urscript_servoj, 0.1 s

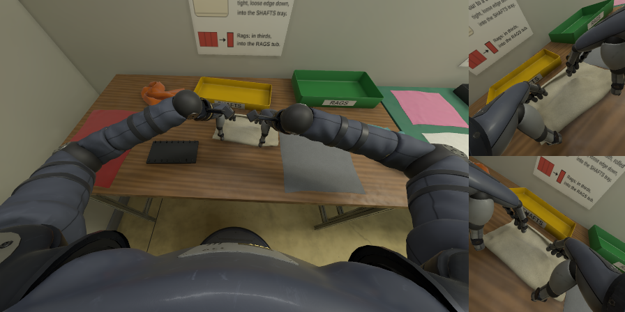R joints 64 41 -76 121 36 -76 78, 512 -71 898, 5 20 -98, 100 7 7, 90, tips 15 -6 124, 22 100 125, 4 99 125, -13 100 122, -27 97 106. L joints 55 37 -62 113 44 -70 52, 529 52 898, -1 -21 -98, -94 33 -6, 86, tips 14 3 124, 21 -97 126, 4 -98 125, -13 -98 122, -28 -97 106. Torso joints 655. Base. Head 3 58. Camera 118 4 1352, 53 3 -85, 5 -100 0
servoj([1.1243, 0.7142, -1.3190, 2.1098, 0.6226, -1.3190, 1.3641]) # right
rq_move(16) # right
set_thumb([0.015, -0.006, 0.124]) # right
set_index([0.022, 0.100, 0.125]) # right
set_middle([0.004, 0.099, 0.125]) # right
set_ring([-0.013, 0.100, 0.122]) # right
set_little([-0.027, 0.097, 0.106]) # right
servoj([0.9683, 0.6477, -1.0850, 1.9805, 0.7600, -1.2141, 0.9017]) # left
rq_move(26) # left
set_thumb([0.014, 0.003, 0.124]) # left
set_index([0.021, -0.097, 0.126]) # left
set_middle([0.004, -0.098, 0.125]) # left
set_ring([-0.013, -0.098, 0.122]) # left
set_little([-0.028, -0.097, 0.106]) # left
set_torso([0.655])
set_base([0.000, 0.000, 0.0000])
set_head([0.0521, 1.0132])

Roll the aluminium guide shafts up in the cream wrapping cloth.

servoj([1.1157, 0.7010, -1.3238, 2.0769, 0.6187, -1.3014, 1.3541]) # right
rq_move(0) # right
set_thumb([0.015, -0.010, 0.124]) # right
set_index([0.021, 0.103, 0.125]) # right
set_middle([0.004, 0.102, 0.125]) # right
set_ring([-0.013, 0.104, 0.122]) # right
set_little([-0.028, 0.102, 0.104]) # right
servoj([0.9574, 0.6365, -1.0927, 1.9631, 0.7433, -1.2001, 0.8995]) # left
set_thumb([0.015, 0.003, 0.124]) # left
set_middle([0.004, -0.097, 0.125]) # left
set_little([-0.028, -0.099, 0.106]) # left
set_base([0.000, 0.000, 0.0001])
